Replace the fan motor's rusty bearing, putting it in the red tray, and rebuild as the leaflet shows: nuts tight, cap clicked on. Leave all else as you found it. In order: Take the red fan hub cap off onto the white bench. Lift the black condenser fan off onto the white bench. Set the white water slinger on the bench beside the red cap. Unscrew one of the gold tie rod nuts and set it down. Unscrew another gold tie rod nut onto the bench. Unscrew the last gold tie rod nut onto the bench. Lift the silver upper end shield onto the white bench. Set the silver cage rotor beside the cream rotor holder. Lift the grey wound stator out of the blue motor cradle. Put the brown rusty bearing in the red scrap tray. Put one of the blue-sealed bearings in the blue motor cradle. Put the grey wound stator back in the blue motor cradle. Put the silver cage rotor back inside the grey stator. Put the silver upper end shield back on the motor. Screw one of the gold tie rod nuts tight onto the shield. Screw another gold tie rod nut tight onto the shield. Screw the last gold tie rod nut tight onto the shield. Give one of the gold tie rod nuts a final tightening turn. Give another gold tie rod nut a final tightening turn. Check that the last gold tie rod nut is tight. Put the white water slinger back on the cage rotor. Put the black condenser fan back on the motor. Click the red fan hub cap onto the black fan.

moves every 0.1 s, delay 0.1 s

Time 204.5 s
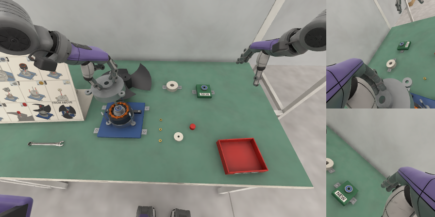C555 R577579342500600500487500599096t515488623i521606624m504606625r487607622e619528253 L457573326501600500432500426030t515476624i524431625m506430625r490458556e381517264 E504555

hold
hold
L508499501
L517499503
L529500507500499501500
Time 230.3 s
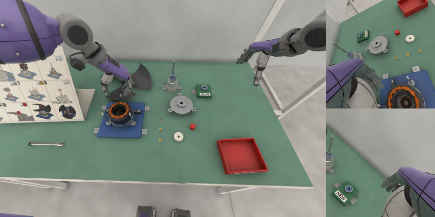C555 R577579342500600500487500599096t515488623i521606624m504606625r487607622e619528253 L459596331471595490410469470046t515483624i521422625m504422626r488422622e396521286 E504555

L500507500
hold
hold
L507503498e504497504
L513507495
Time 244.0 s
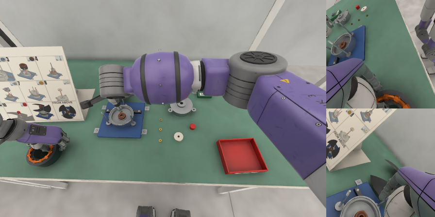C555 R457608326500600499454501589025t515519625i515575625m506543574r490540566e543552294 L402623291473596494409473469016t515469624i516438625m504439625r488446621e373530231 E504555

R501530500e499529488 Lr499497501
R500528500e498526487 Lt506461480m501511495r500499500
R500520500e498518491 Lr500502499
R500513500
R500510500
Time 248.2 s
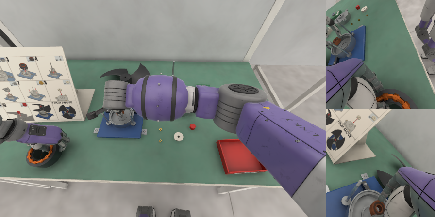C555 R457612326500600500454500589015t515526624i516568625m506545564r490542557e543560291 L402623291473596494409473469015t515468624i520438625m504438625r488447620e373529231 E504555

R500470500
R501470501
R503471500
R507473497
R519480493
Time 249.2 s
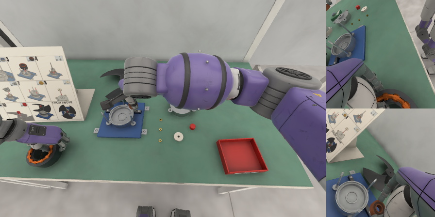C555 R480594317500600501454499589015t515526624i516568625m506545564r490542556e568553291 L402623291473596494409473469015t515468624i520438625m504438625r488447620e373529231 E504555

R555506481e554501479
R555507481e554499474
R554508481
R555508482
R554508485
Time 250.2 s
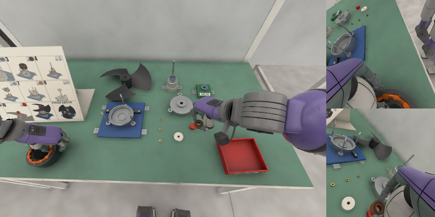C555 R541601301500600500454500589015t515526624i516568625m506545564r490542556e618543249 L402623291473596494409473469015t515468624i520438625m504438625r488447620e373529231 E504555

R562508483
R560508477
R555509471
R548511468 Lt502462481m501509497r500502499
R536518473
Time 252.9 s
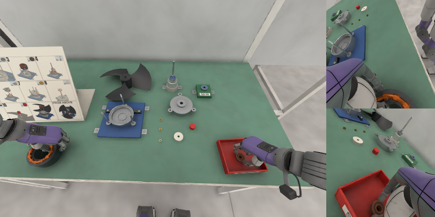C555 R572627281500600500454500589015t515526624i515568625m506545563r490542556e625531219 L402623291473596494409473469015t515468624i520438625m504438625r487447620e373529231 E504555

Ri500501500
Rt500499500i500502500
Rt500499500i500502500
Rt500498500i500502500
Rt500498500i500501500m500500501 Lr501503498
Rt500498500m500499505r500499504
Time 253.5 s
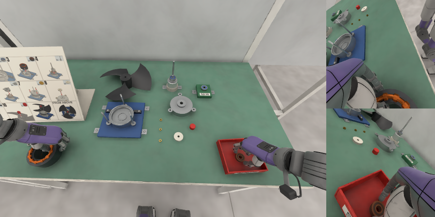C555 R572626281500600500454500589020t515523624i515571625m506545564r490542556e625531219 L402623291473596494409473469015t515468624i520438625m504438625r488447620e373529231 E504555

Rt500498500i500501500m500500506r500498506
Rm500500506r500498506 Lt501462481r501504498
Rm500500505r500499505
Rm500499504
Rm500500502r500500502
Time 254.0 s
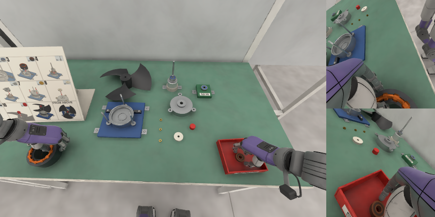C555 R572626281500600500454500589022t515521624i515573625m506543573r490540565e625531219 L402623291473596494409473469015t515469624i520438625m504438625r488447619e373529231 E504555

R500496500t500498500i500502500m500500502
R500488500
R500476502
R499465505500501500500
R496468518500503500500
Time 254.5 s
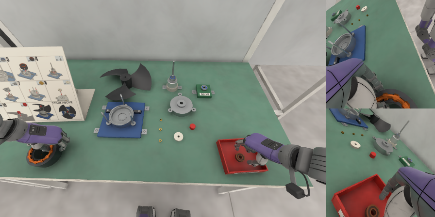C555 R572615282500600500455500589024t515519624i515575625m506543574r490540565e625527215 L402623291473596494409473469015t515469624i520438625m504438625r488447619e373529231 E504555

R493482537500506500500
R490494553499509500500
R489499559500511500500e495525549
R489499558500511500500e492521549
R489499556501510500500e488518548
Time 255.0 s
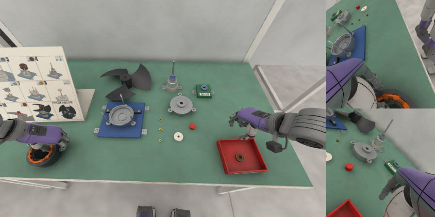C555 R568612307500600499469501595024t515519624i515575625m506543574r490540566e624536233 L402623291473596494409473469015t515469624i520438625m504438625r488447619e373529231 E504555

R489500556501510500500e485517547
R489500557501510499500
R489500557500510500500
R489499557501510500500
R489499558501511500500
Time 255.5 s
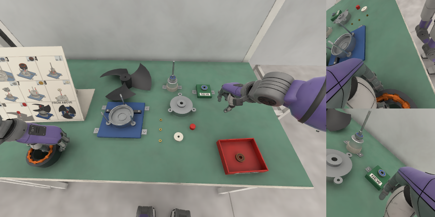C555 R562612336499600499487501599024t515519624i515575625m506543574r490540566e614544257 L402623291473596494409473469015t515469624i520438625m504438625r488447619e373529231 E504555

R489500557501511499500e468507542
R490500554501510499500e466504540
R491501548501508499500
R494503536501506500500
R496506523501505500500
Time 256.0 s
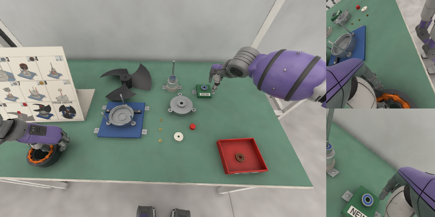C555 R558613363499600499503501600025t515519624i515575625m506543574r490540566e598547276 L402623291473596494409473469015t515469624i520438625m504438625r488447619e373529231 E504555

R499507511
R500505504
hold
hold
hold
R500500500
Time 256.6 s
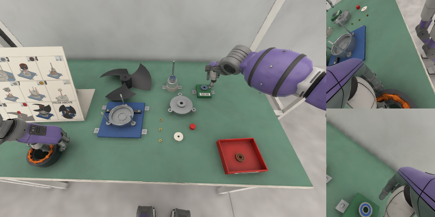C555 R558614365500600500505500600025t515519624i515575625m506543574r490540566e595548278 L402623291473596494409473469015t515469624i520438625m504438625r488447619e373529231 E504555

R499500500
R495504501
R491508502
R491513502
R493515501
R496514500
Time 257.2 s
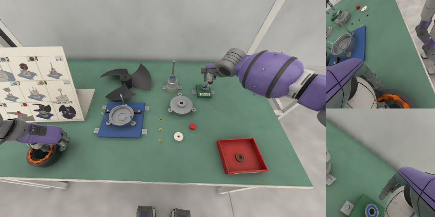C555 R554620366500600500505500600025t515519624i515575625m506543574r490540566e592551280 L402623291473596494409473469015t515469624i520438625m504438625r488447619e373529231 E504555

R499510500
R501507501
R500506500
hold
hold
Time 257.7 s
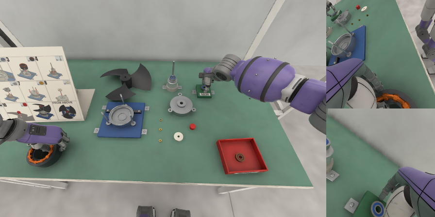C555 R554623366500600500505500600025t515519624i515575625m506543574r490540566e591553280 L402623291473596494409473469015t515469624i520438625m504438625r488447619e373529231 E504555

R500500500
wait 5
R501500500
hold
hold
hold
Rt500505500i499496500
hold
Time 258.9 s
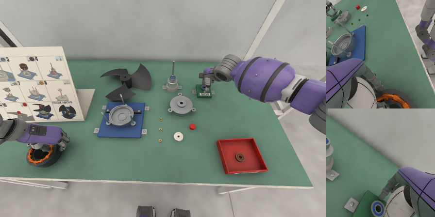C555 R554623366500600500505500600021t515522624i515573625m506543574r490540566e591553280 L402623291473596494409473469015t515469624i520438625m504438625r488447619e373529231 E504555

Rt500505500i500495500
Rt500504500i500495500
Ri500495500
Rt501500500i500499500
Rt501504499i501495499m500500499
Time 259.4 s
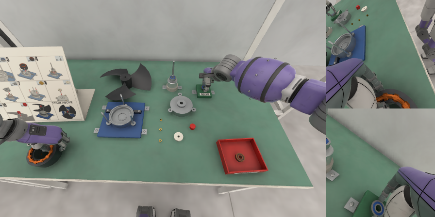C555 R554623366500600500505500600017t515525624i515569626m506543574r490540566e591553280 L402623291473596494409473469015t515469624i520438625m504438625r488447619e373529231 E504555

Rt501509498i502491498m500500497r500500497
Ri501490498
Rt500510498i501490498m500500497r500500497
Rm500500497r500500497
Rm500500497
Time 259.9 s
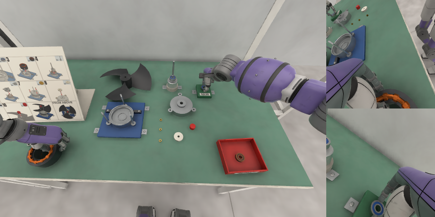C555 R554623366500600500505500600015t515526624i515568625m506544570r490540562e591553280 L402623291473596494409473469015t515469624i520438625m504438625r488447619e373529231 E504555

Rm500500497r500500497
R500499500t500505499i500495499m500500497r500501497
R500495500t500504499i500496499r500501499
R500491500r500502500
R500488500r500501501 Lm500508498r500504498
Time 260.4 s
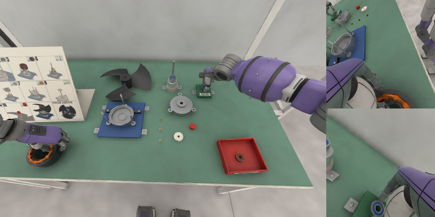C555 R554620366500600500505500600016t515525624i515568625m507544566r490542559e592552280 L402623291473596494409473469015t515469624i520438625m504438625r488447619e373529231 E504555

R500482500m500500501r500500501e505489501
R500473500e507485502
R500463500e508481501
R500454500e509478501
R496445499t501505499
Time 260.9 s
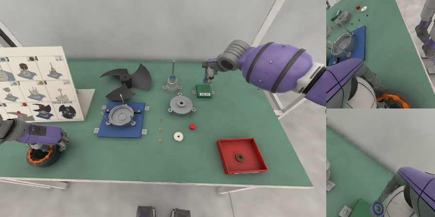C555 R554605366500600500505500600016t515525624i515568625m507543567r490541559e596544280 L402623291473596494409473469015t515469624i520438625m503438626r488447619e373529231 E504555

R489445495499498500500t501506499i501494499
R478451491500496500500t500507499i501493499m500501499r500501499
R465464485499494500500t500508498i501492498m500501498r500501498
R455479481499493500500t500509498i501491498m500501498e490490510
R449489479500492500500t501510498i501490498m500501498r500501498e485494512
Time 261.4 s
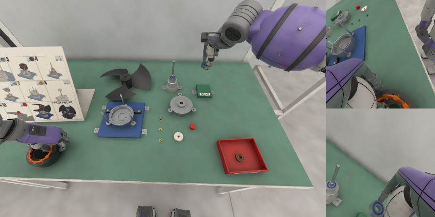C555 R538582359500600500496500600016t515526624i515568625m507545565r490542558e595535282 L402623291473596494409473469015t515469624i520438625m503438626r488447619e373529231 E504555

R448498477500492500500m500500498e482499512
R447499477500492500500t501508498i501492498m500500498
R447500477499492500500t501509498i502491498r500500499
R447500478499491500500t500508498i501492498
R446500477500491500500t500507499i501493499
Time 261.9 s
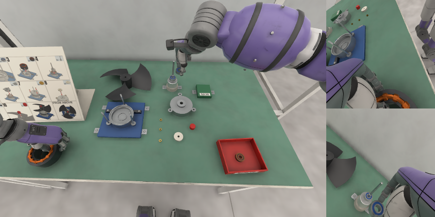C555 R509582348500600500481500598016t515525624i515568625m507545563r490543556e584536289 L402623291473596494409473469015t515469624i520438625m503438626r488447619e373529231 E504555

R447500477500492500500t500506499i500494499m500500501r500500501e470500514
R447500477500492500500t501504499i501496499m500500502r500499502e467499514
R448500478500492500500t501505499m500499503r500499503e465500512
R447500477500491501500m500499503e463501510
R447500477500491501500t500505499
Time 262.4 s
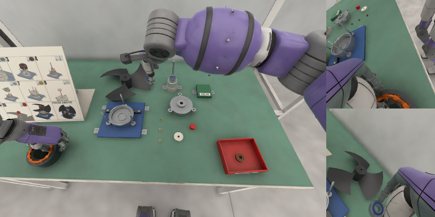C555 R484582337500600500467500595016t515525624i515568625m507544566r490542559e566536296 L402623291473596494409473469015t515469624i520438625m503438626r488447619e373529231 E504555

R448501477500492500500m500500502r500499501 Lm501509496r500503499
R449501478500492500500
R454510480500493500500
R464527485500494500500e470512498
R478539490e481518496
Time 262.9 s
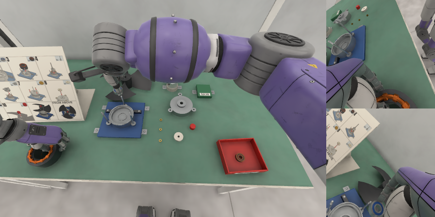C555 R459587327501600500455501589016t515525624i515568625m507544568r490541560e546540298 L402623291473596494409473469015t515469624i520438625m503438626r487447619e373529231 E504555

R491542496500498501500t500506499i500494499m500500499e492521495
R498539499t500507499i500493499r500501499e499527493
R501536500t501508499m500500498e500531490
R501532500t501506499m500501498r500501498e499528490
R501530501t501504499i501496499m500500499r500500499e499527489
